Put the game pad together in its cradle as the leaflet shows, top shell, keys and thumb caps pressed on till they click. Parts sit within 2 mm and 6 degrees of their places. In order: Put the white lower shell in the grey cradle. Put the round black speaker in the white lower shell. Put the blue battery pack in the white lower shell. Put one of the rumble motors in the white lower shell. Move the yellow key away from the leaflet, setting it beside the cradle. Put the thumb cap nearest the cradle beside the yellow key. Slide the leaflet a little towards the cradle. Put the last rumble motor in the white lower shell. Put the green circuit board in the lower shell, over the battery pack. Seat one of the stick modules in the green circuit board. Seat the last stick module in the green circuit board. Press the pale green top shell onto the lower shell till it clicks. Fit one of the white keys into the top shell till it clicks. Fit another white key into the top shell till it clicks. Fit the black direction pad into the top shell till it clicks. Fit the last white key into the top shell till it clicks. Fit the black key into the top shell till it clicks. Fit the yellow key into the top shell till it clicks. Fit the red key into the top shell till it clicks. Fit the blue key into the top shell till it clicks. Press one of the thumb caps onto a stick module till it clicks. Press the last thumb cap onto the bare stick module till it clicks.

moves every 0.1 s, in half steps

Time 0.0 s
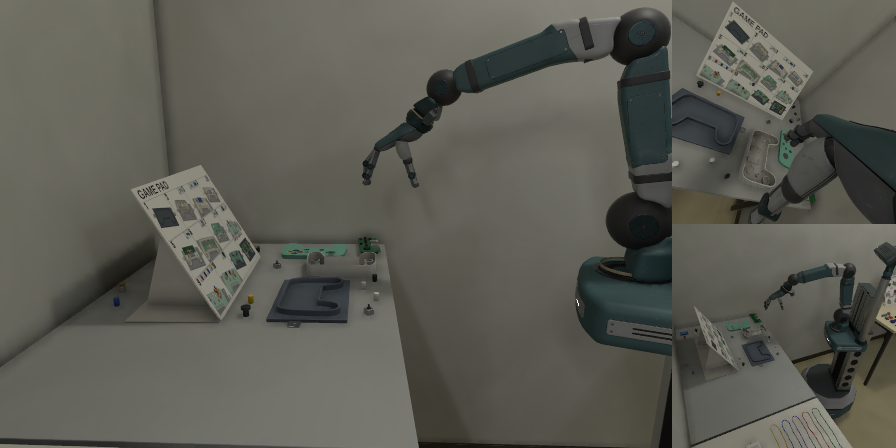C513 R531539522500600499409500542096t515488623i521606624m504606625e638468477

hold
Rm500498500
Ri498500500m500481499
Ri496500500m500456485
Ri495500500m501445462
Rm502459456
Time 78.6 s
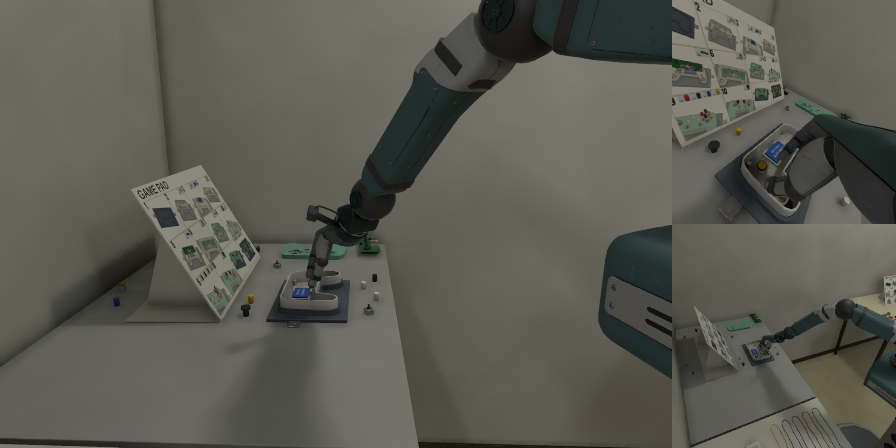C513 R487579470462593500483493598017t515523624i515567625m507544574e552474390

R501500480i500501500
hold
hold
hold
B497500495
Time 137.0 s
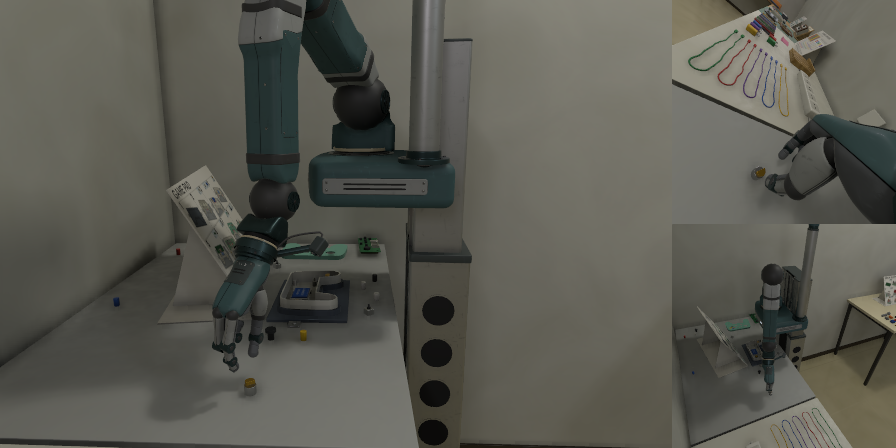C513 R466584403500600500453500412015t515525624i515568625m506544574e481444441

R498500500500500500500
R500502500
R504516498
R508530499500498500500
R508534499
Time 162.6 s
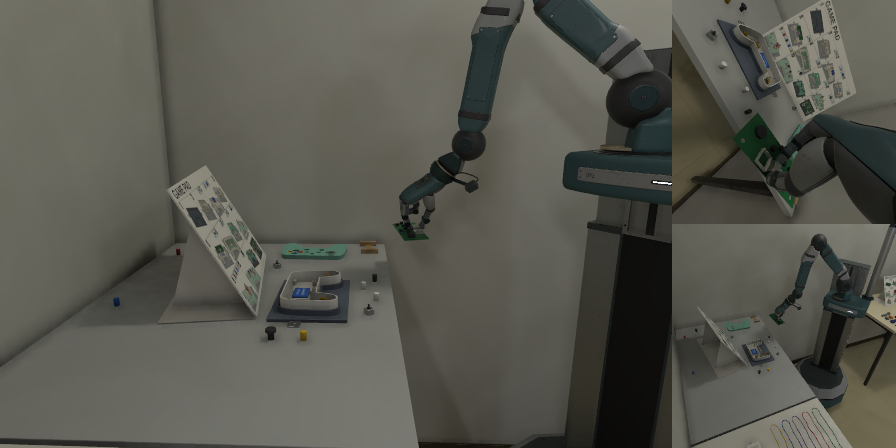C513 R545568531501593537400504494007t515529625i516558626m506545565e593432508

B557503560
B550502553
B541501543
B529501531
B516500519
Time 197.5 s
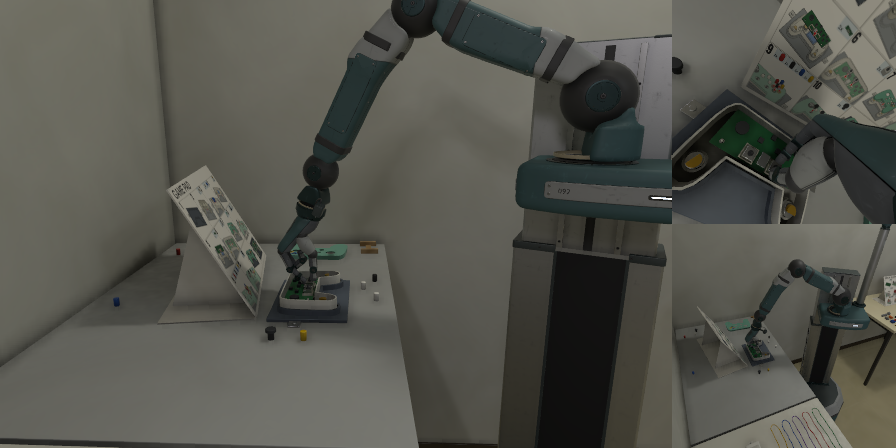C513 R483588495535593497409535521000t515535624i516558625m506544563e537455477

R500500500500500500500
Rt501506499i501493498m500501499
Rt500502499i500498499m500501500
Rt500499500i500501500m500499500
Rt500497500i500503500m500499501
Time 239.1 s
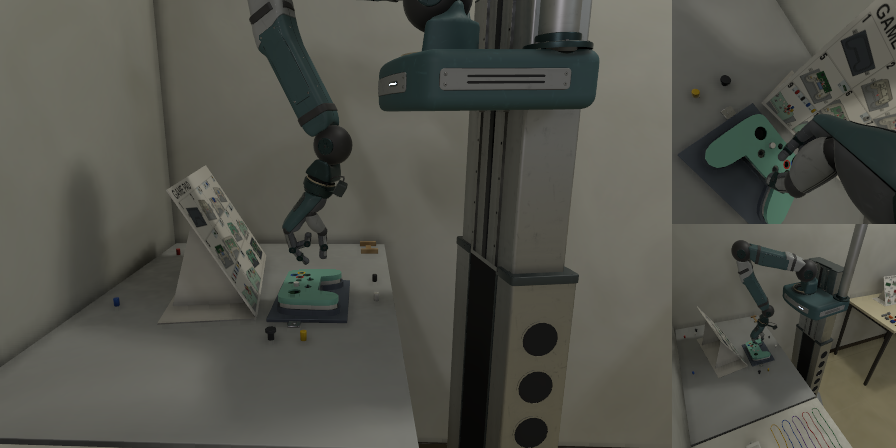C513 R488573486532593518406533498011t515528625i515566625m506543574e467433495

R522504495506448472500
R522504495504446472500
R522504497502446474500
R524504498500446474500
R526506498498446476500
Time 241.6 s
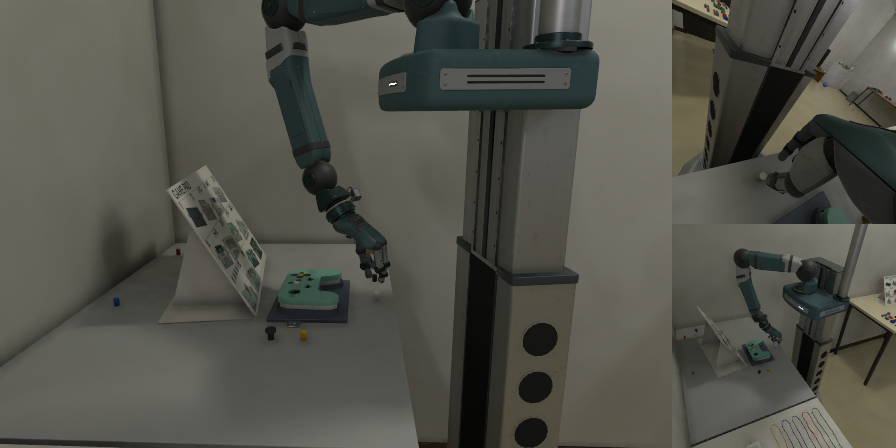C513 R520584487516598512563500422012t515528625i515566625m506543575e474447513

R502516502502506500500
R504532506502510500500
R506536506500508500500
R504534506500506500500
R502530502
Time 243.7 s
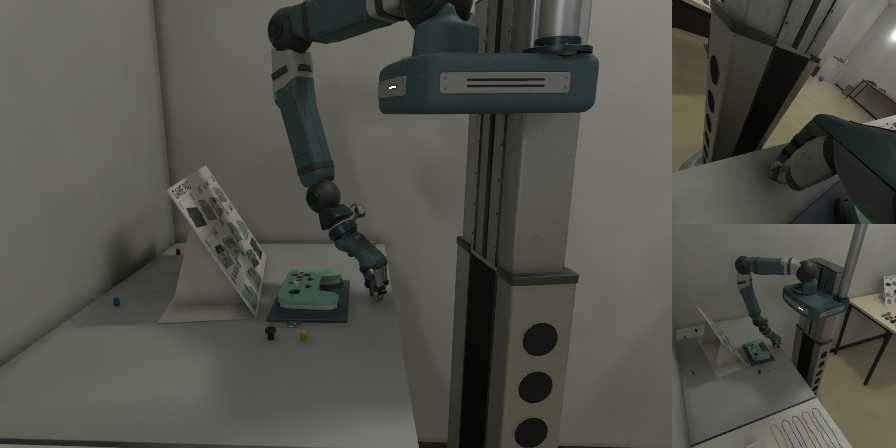C513 R521594489517598512558500418000t515536624i516558625m506544571e477458516

Rm500500497
Rt501509497i502491497m500500497
Rt500506498i501494498m500500497
R500496500502502500500t500505499i501495499m500500497
R496474500504502500500
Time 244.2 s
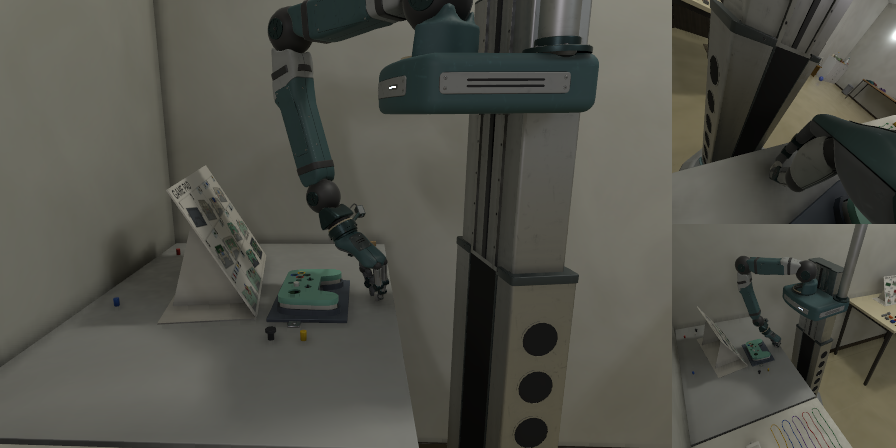C513 R521594489517598513558501418000t515536624i516559626m506544567e477457516

R492452499510506501500t501505499m500501500
R480452501528516502500m500500501
R468464498542528503500t501506498i501494498
R462478497546536507500
R462484497541540511500
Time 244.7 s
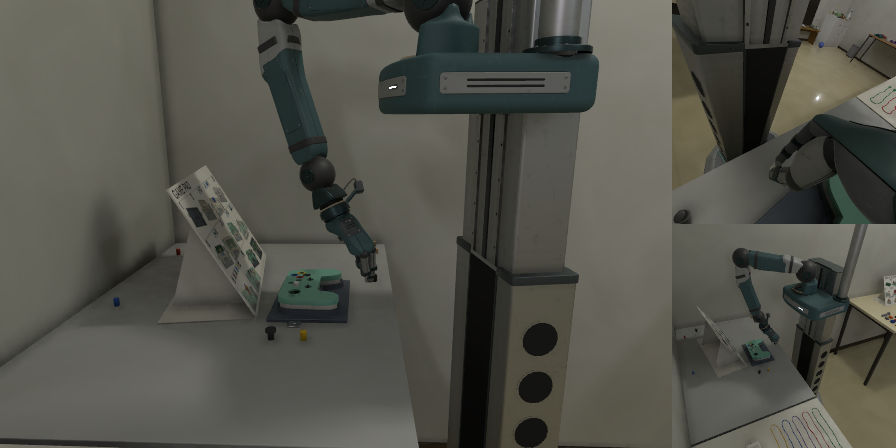C513 R515584489519591536541526413000t515536624i516559626m506544566e470444506

R466488502537544514500t501508498i501493498m500500499
R466490504533548518500i501492497m500501498
R468492504529550520500t501509498i501491497
R468492504525552520500t501509497m500501498
R468494506521554521500t501511497i501490497m500500498
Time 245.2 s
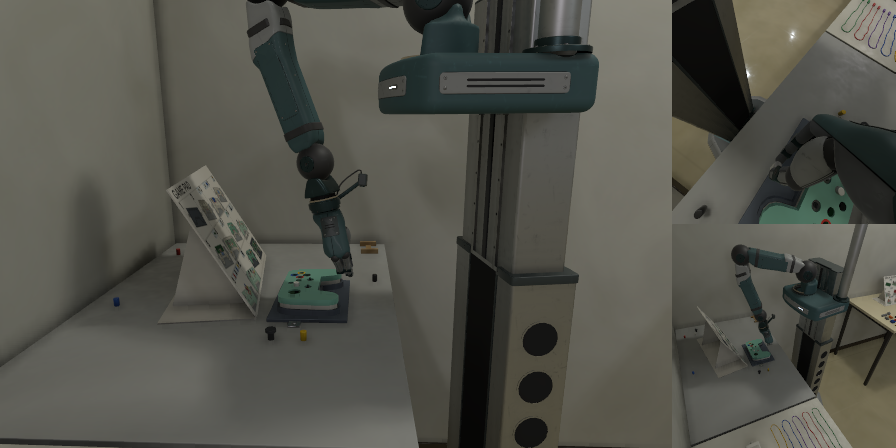C513 R505581490527581552495555417001t515536625i516558625m507545564e467438498

R470494506519554521500t502511496
R470494506515554523500
R470494506513554523500i502489496
R472494506510554525500
R472494506508554525500
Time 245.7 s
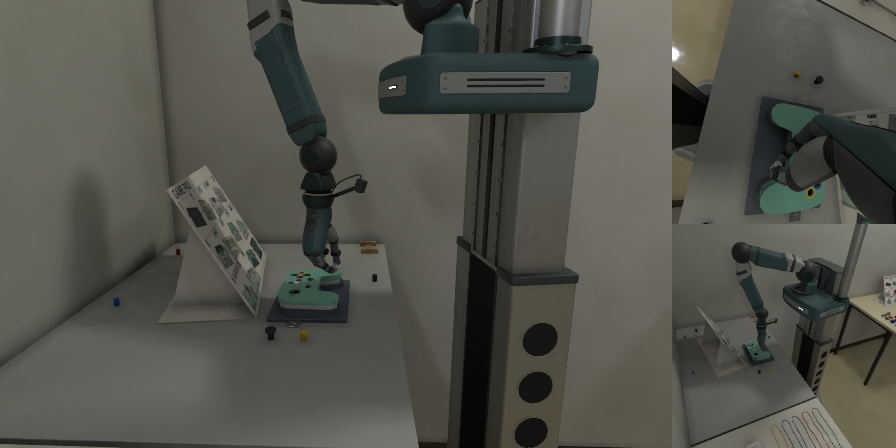C513 R497579491536581547445559441000t515536624i516558625m507545563e467435497

R470494506506554526500
R472494504504554526500
R472496504502554528500
R472496506500554530500
R474496506498552530500
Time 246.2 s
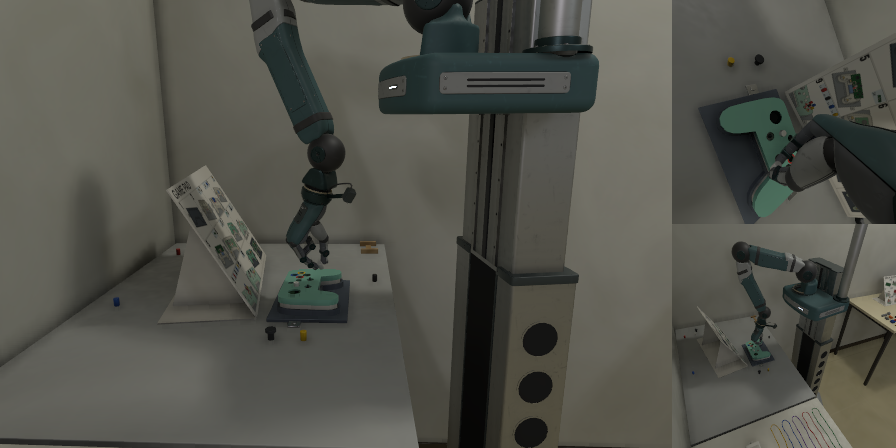C513 R489578492534589530411541481000t515536624i516558625m507545563e468436499

R476498504494552530500
R476498504494552532500
R476498506492550534500
R476502506490548533500
R478506507490546533500
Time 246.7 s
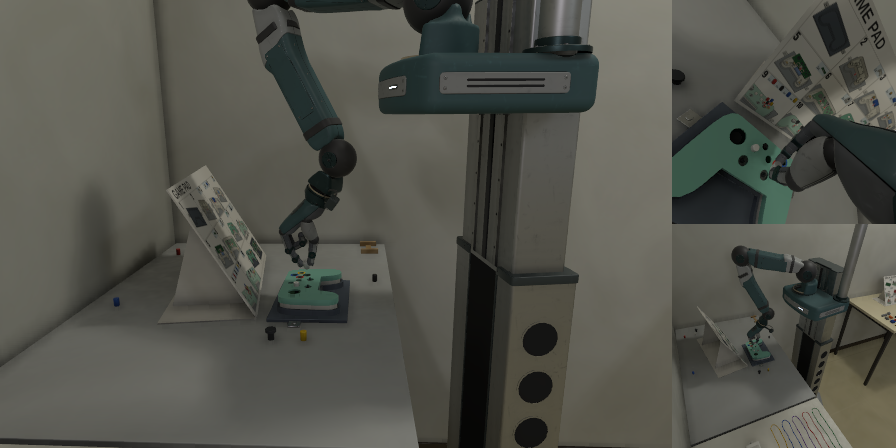C513 R482578493517598510404514525000t515536624i516558625m507545563e468442502

R482514505490536529500
R488516503493524522500
R494512502495512512500
hold
R502500500500500500500
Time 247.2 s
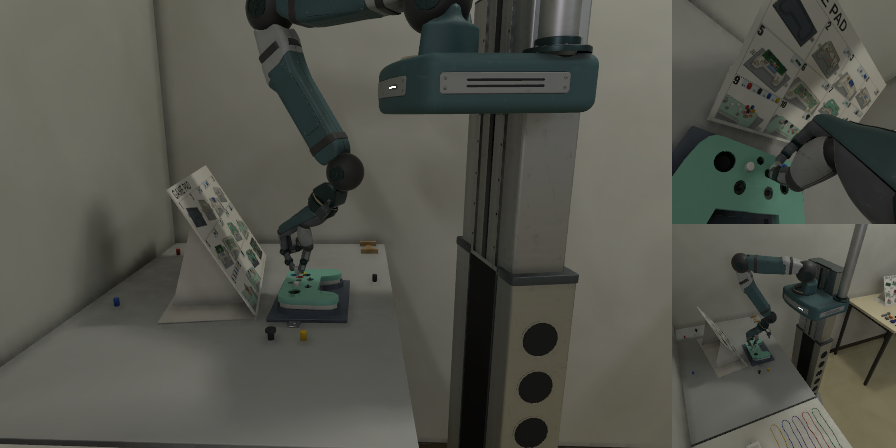C513 R478581493502600503410500543000t515536624i516558625m507545563e468450503

hold
R500500500
hold
R502504500
R502512504500502500500
R502516504
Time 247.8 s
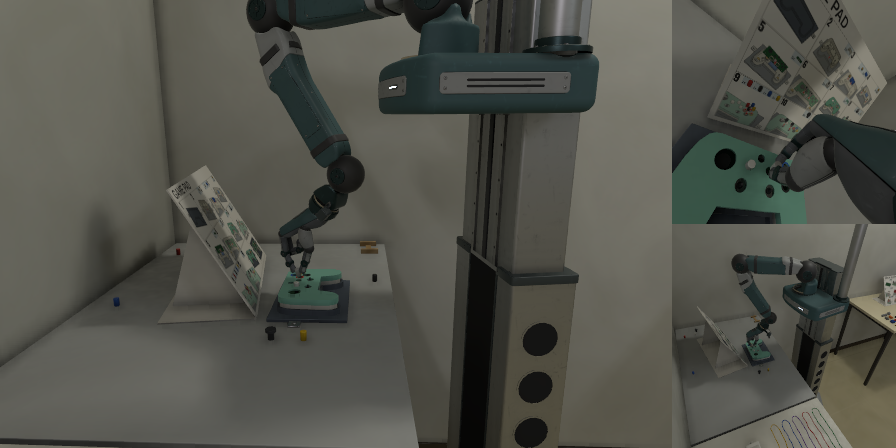C513 R478582494502600503410500544000t515536624i516558625m507545563e468451503

R502516502
R500514498
R496508496500498500500
R496502496498504502500
R500502500492514505500
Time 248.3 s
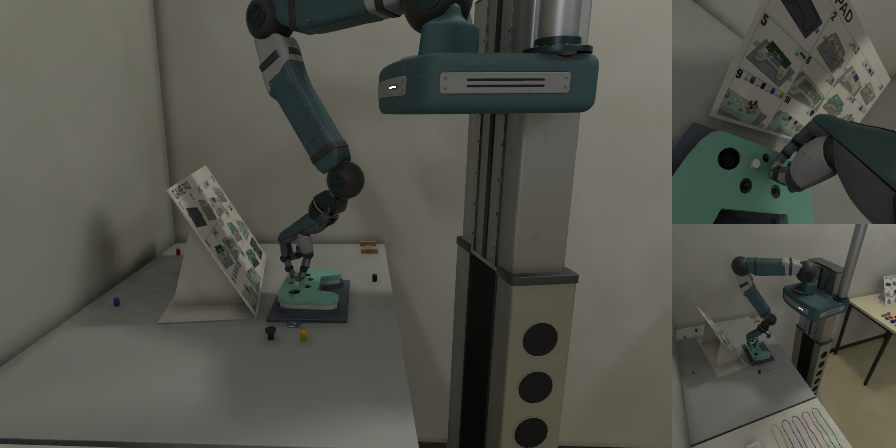C513 R478584493501600501411500546000t515536624i516558625m507545563e468454503

R504504506483530511500
R507508509477546517500
R507508509479542515500
R504504504489520507500
hold
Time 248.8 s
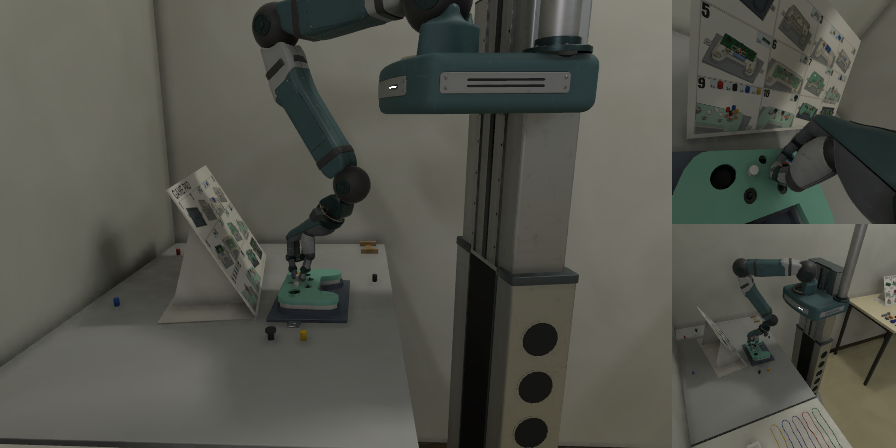C513 R479586494489599488427500569000t515536624i516558625m507545563e470457507

hold
R500502500500500500500t501508498i501492497
Rt500503499i500497499
Rt500499500i500501500
Rt500497500i500503500
Rt500496500i500503500
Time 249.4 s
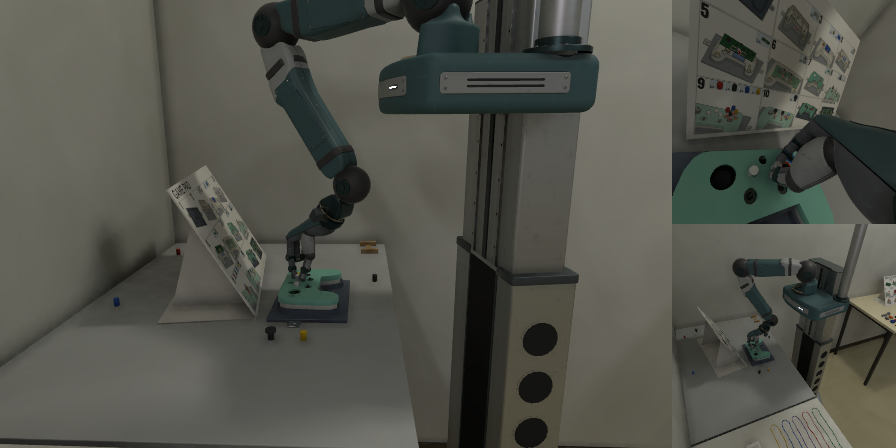C513 R479586494489599488427500569002t515535624i516560625m507545563e470458507

hold
Ri500502500
hold
R500500500t500497500i499503500
R502490500t500497501
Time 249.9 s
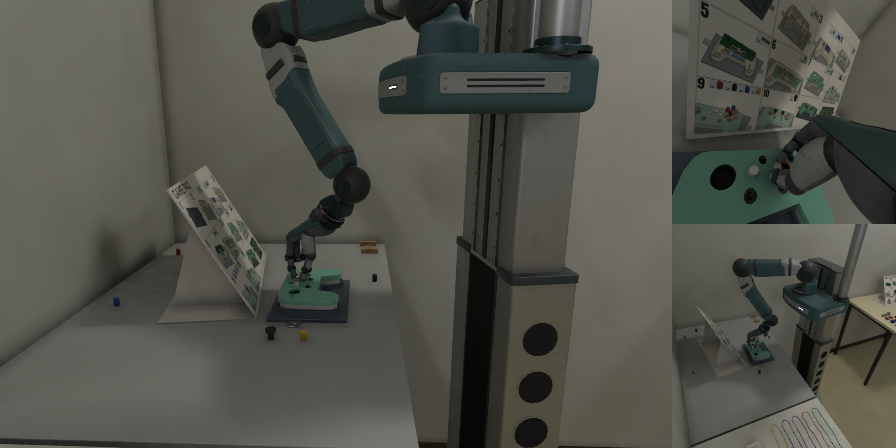C513 R479586494489599488427501569005t515533624i516562625m507545563e470458507

R502480500
R500484500i500499500m500500502
Rm500499507
Rt500501500m500499505
Rm500499507
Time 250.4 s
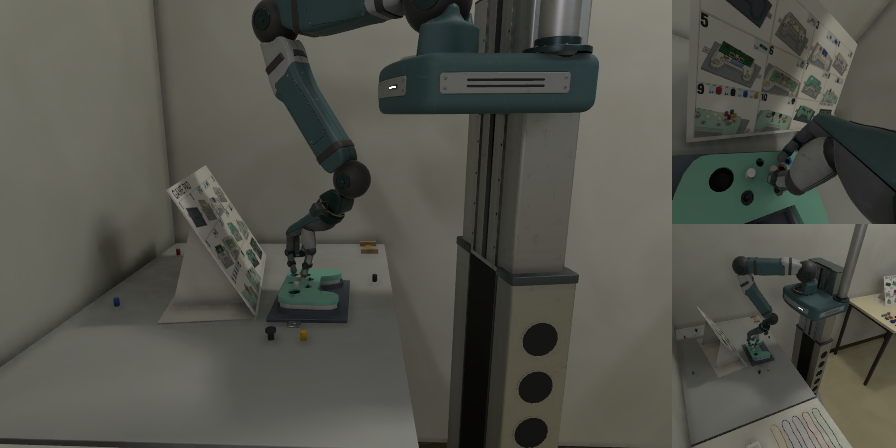C513 R479583494489599488427500569007t515531625i515562625m507544568e470455507

Rt500506500i500496501m500500506
R500502502
R498504502t500506500i501495500
Rt500506499i501492499
Rt500506500
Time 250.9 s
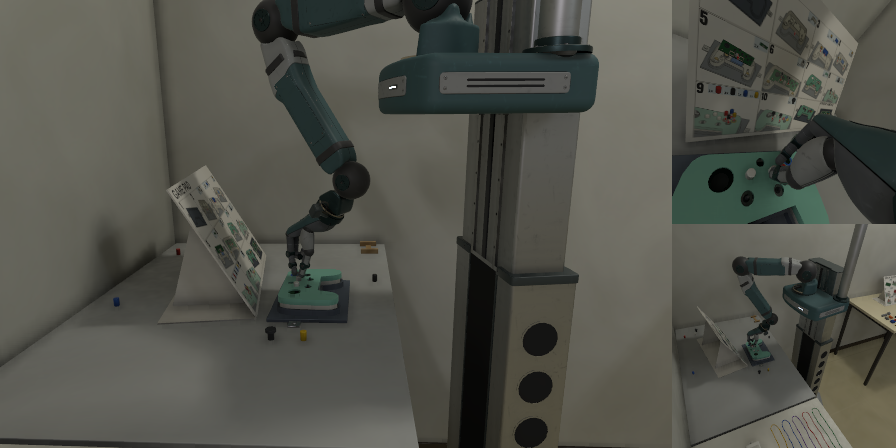C513 R479583495489599488427501569000t515537625i516558626m507544574e470455507

Rt500505500i501494500
R500502500t500502499i500497499
R500506500t501511496i502488496m500500499
R500512500t501505498i501494498m500500497
R500516502t501513495i502487495
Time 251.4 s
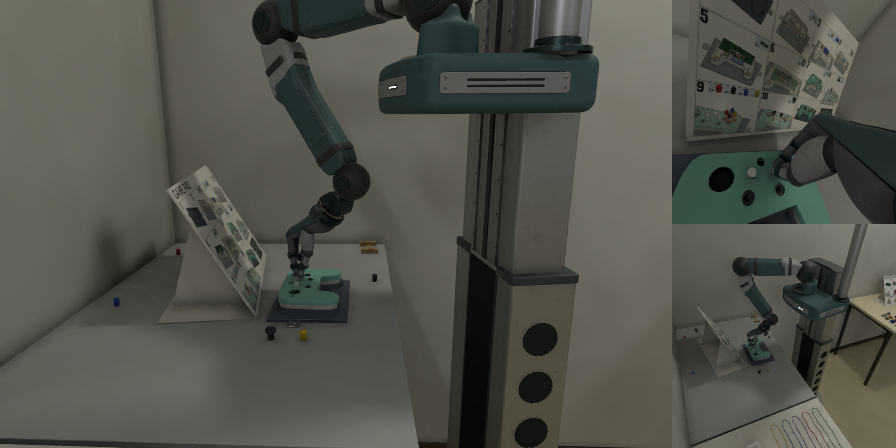C513 R479584495489599488427500569000t515541624i517552625m507544573e470456507

R500518502t502522491i504478490m500500497
R500518500t503526488i505474487m500500497
Rm500500497
Rm500500497
Rm500500497
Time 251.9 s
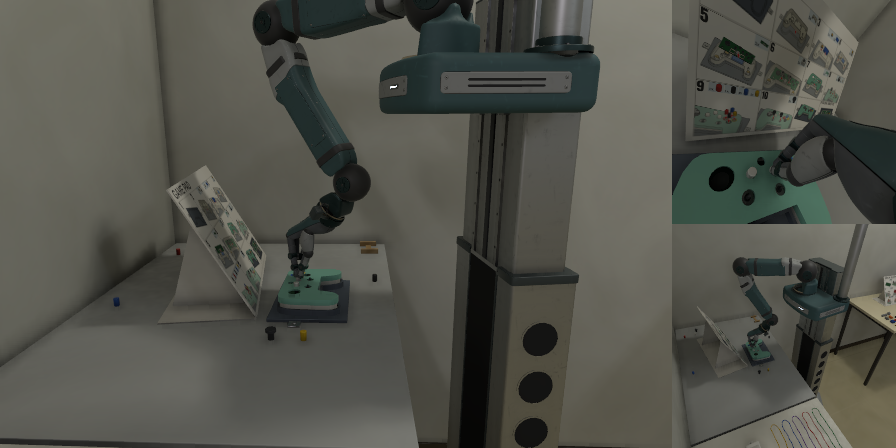C513 R479584495489599488427500569000t516542624i517551625m507544568e470456507

R500514500m500500497
R500494502m500500497
R498470506t503525489i505476488
R488444525502504500500t502514493i502486493m500500501
R481432547502506498500t501494499i499506499m500500506
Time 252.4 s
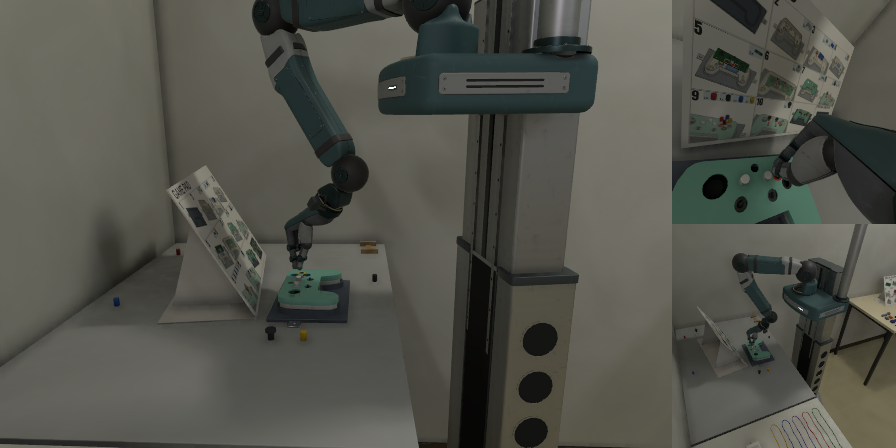C513 R477578497489599489428500570000t514542624i517551625m507544564e471449508

R471446568504508496500t501480501i499520501m499501508
R464466584504508496500t500480501i498521501m499501505
R460482594506506494500m500500502
R460488596506506494500m500500502
R460494596504504494500
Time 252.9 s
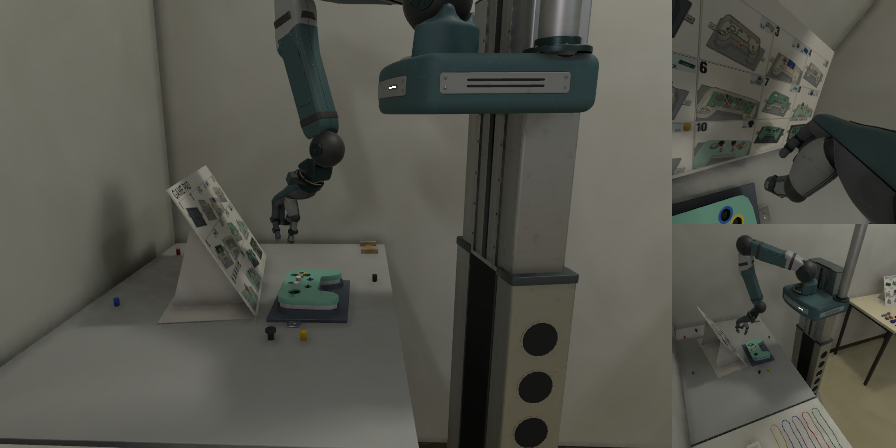C513 R469570516492599493432500573020t515523624i515572626m506544572e480431515

R460498596504504494500m500500502
R462500596506502496500m500499501
R461502598506500496500m500499501
R461506598504500494500
R462508596504500494500
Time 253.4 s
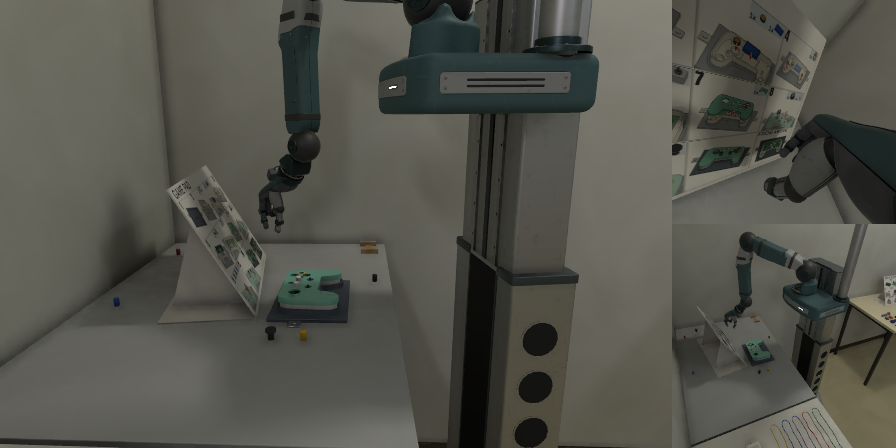C513 R457570545497600498434500575022t515521624i515573626m506543574e486430521

R462510594506498496500
R462512594506498496500
R460516594504498496500
R462522592504498494500
R464532588504496494500
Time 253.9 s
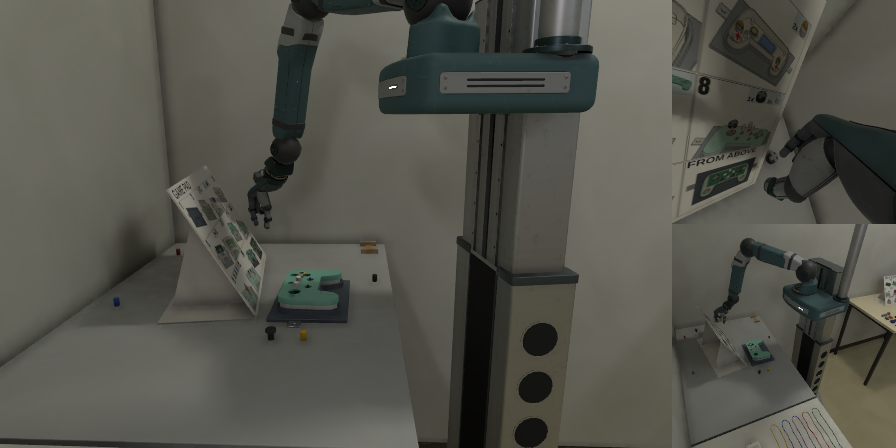C513 R447574568502600501433500574022t515521624i515573626m506543574e488439526

R469540578504496496500
R478542553504498498500
R488540527
R495524510
R500508502
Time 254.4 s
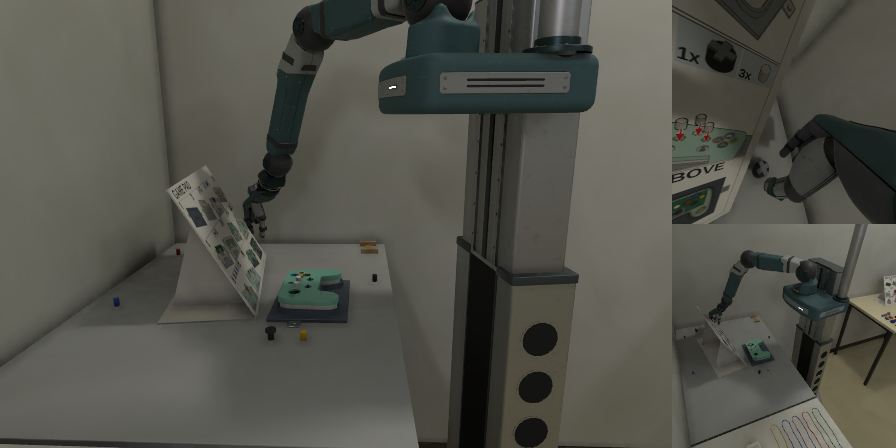C513 R441584583504600503431501573022t515521624i515573626m506543574e489454529

hold
hold
R498518502
R494534504
R492538503
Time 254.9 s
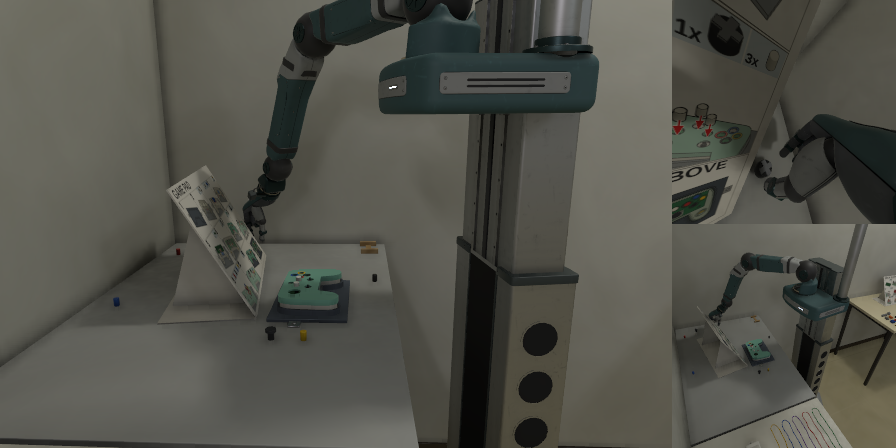C513 R440588583504600504431500573022t515521624i515573626m506543574e489459529

R494534502502498500500
R498530500
R498524500
R498512500
R500504500
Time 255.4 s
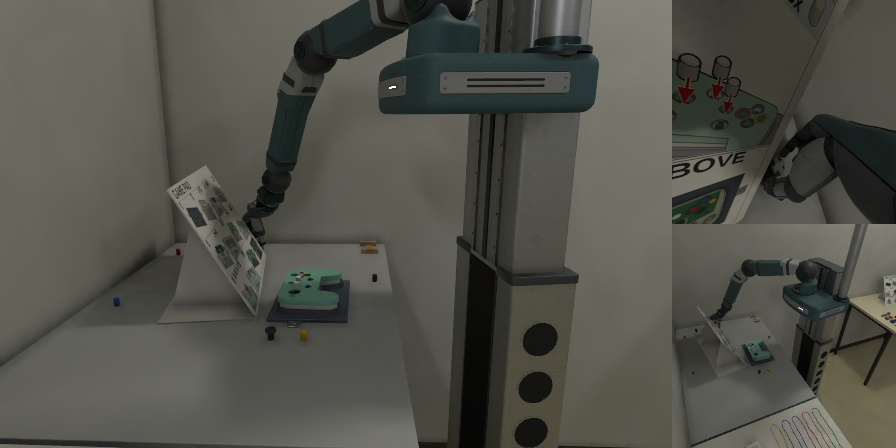C513 R439595584504600504431500572022t515521624i515573626m506543574e489467528

hold
Rt500505500i500493499
hold
Ri500494500
Rt500504500i500496500
Rt500504500i500496500
Rt500504500i500494500
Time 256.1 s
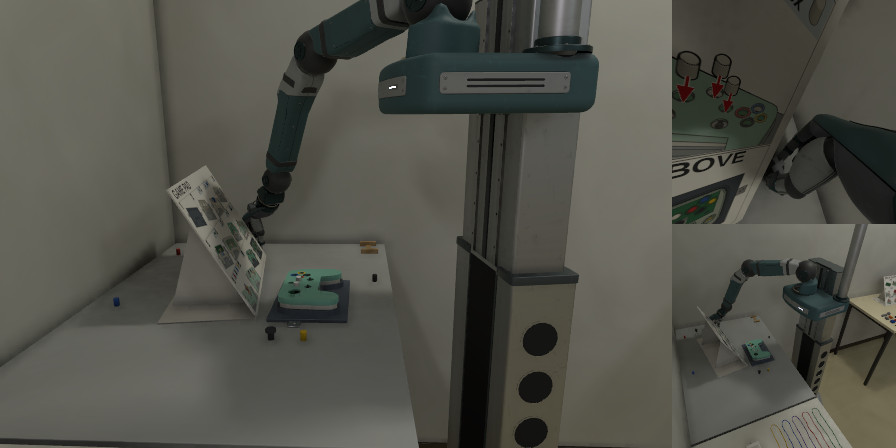C513 R439595584504600504431500572013t515527624i515566625m506543574e489467528

Rt500501499i500497499
Rt500505498i501494498m500500498
Rt501510497i502491497m500500497
Rm500500497
Rt501510498i501491498m500500497
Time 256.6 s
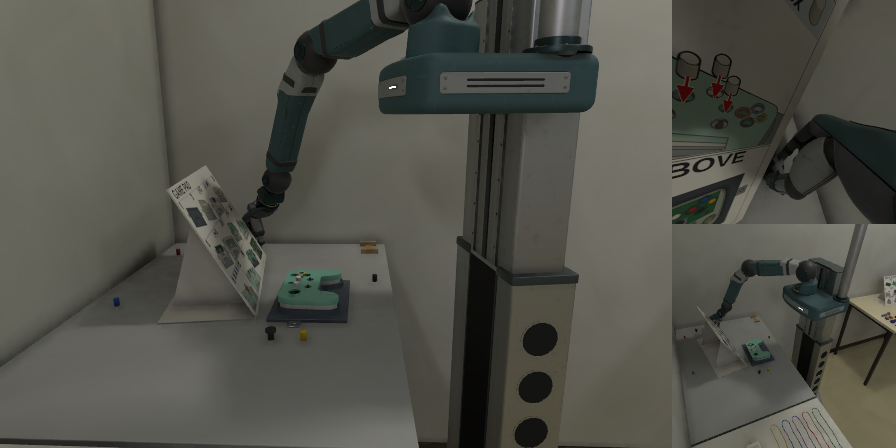C513 R439595584504600504431500572011t515528624i516564625m506544571e489467528

Rm500500497
Rm500500497
Rm500500497
hold
R500496498m500500497
R504476498
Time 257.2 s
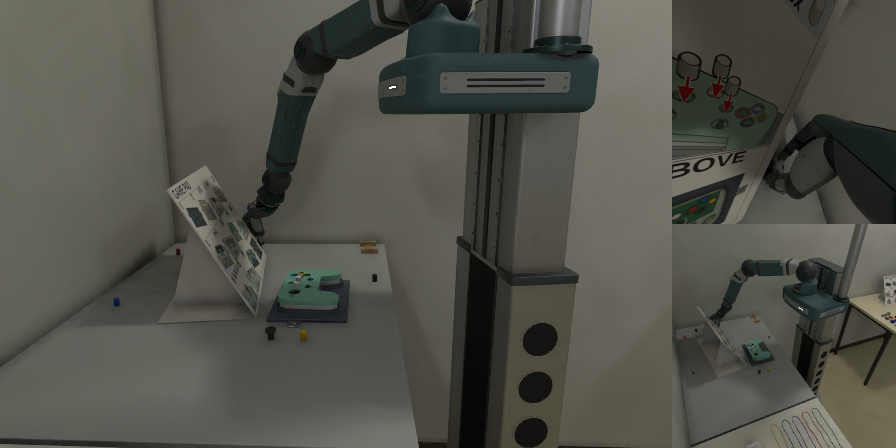C513 R439594584504600504431500572011t515528624i515564625m506544567e489466528

R511454493500498498500m500500497
R532448468503490492500
R552456441505484488500
R557466424507480488500m500501499
R556474411507478488500
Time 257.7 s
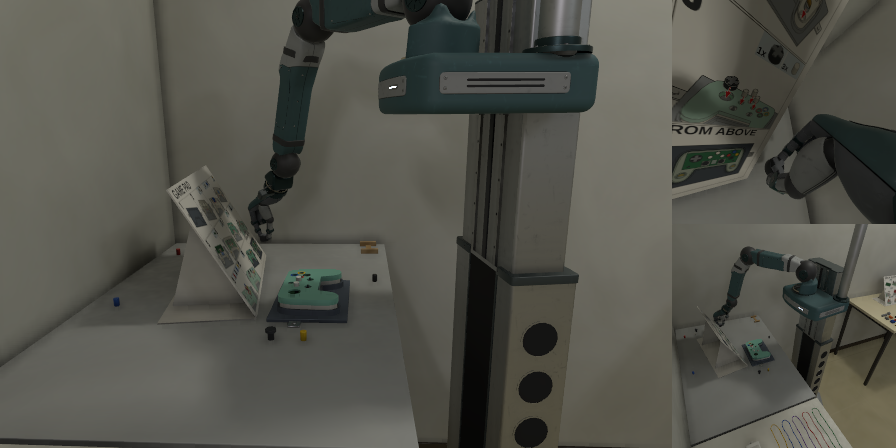C513 R449583573510599509424501565011t515528624i515564625m507544564e489447528

R550482405505478488500
R545486403505480490500
R537490400505480492500
R533494396502480494500
R529498396502480496500
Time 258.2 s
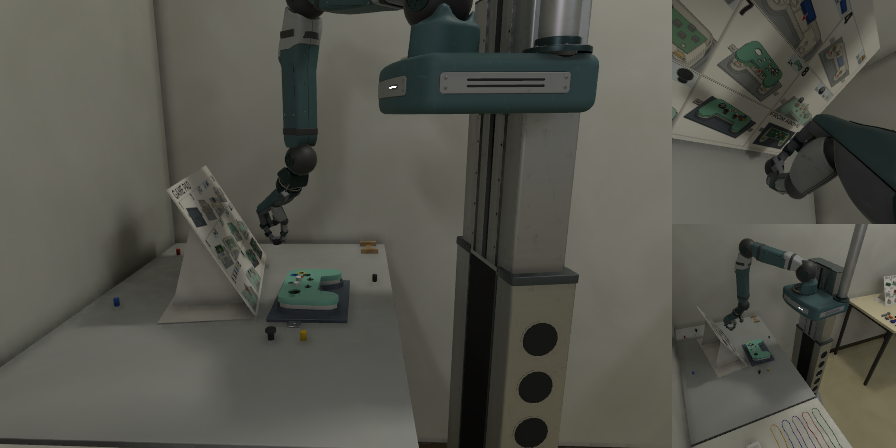C513 R460579550514598516414504550011t515528624i515564625m507545563e485437523

R525500395502480496500
R523500393502480498500
R521500391500478498500
R519502391500478498500
R519504393500478500500
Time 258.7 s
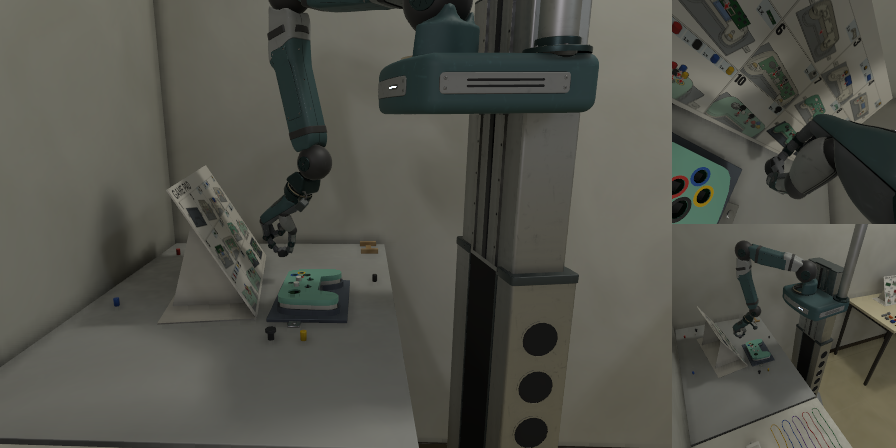C513 R467579519512597521405505530011t515528624i515564625m507545563e476438513

R519506393498478502500
R517504393498476502500
R517504391498474502500
R519506391496472502500
R521506391496472502500
